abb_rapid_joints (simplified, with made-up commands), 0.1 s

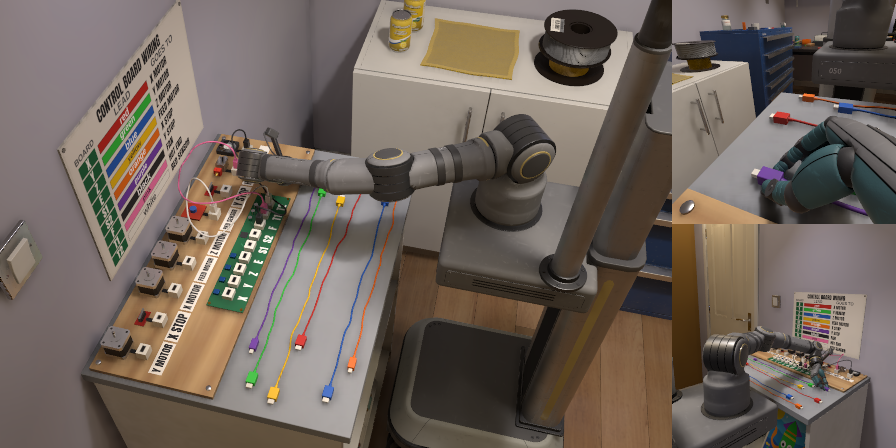R joints -34 90 -68 52 -151 -104 3, 484 -69 870, 0 -72 -69, -100 1 0, 1, tips 14 30 104, 13 51 105, 5 37 56. Torso joints 568. Base. Camera 163 1054 1960, 17 -66 -74, -97 -24 0
MoveAbsJ [-34.4,90.4,-68.2,51.7,-150.8,-104.4,2.7], v10, fine, tool0;
g_MoveTo 1.3;
Set_thumb [14.2,29.9,104.2];
Set_index [13.3,50.6,104.6];
Set_middle [5.4,37.1,55.9];
Set_torso [568.4];
Set_base [0.0,0.0,0.0];

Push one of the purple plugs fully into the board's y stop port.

MoveAbsJ [-35.3,86.0,-69.3,54.3,-151.0,-105.6,1.1], v200, fine, tool0;
g_MoveTo 0.3;
Set_thumb [13.8,39.7,100.9];
Set_index [15.1,41.7,101.4];
Set_middle [5.4,37.1,54.2];
Set_base [0.1,0.2,0.0];
